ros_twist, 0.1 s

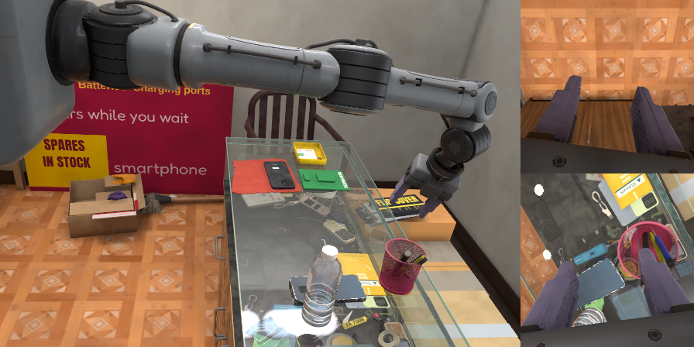R 259 -791 1181, 32 21 -92, -16 -95 -27, 60. L 473 250 1062, 0 0 -100, 100 0 0, 50. Base. Camera -630 -484 1723, 87 3 -50, 8 -99 9

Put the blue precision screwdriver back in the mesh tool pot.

finished: true
